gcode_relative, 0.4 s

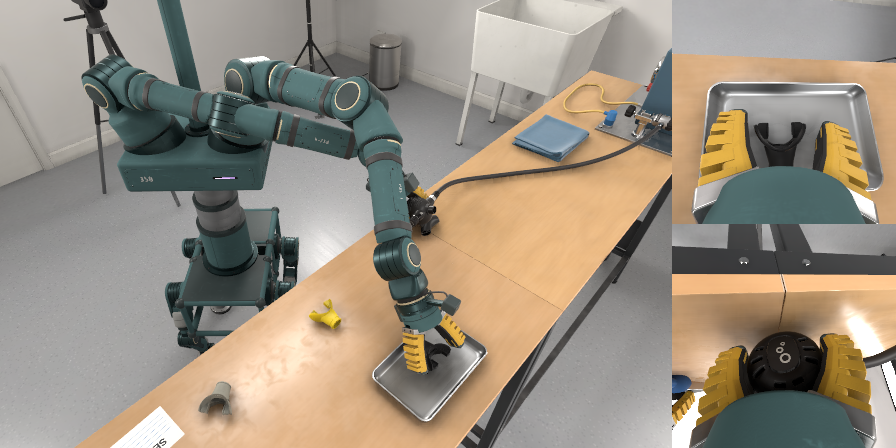R 304 589 30, 25 56 -79, -86 50 8, 68. L 706 583 33, 54 39 -75, 59 -81 0, 67. Camera 1168 414 781, -74 -2 -67, -1 100 -2

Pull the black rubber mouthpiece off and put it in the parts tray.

T1 G91 G1 X0.0 Y0.0 Z0.0 A0.0 B0.0 C0.2 S55.3
T2 G91 G1 X-59.4 Y-10.5 Z33.3 A-10.6 B12.5 C1.9 S78.1
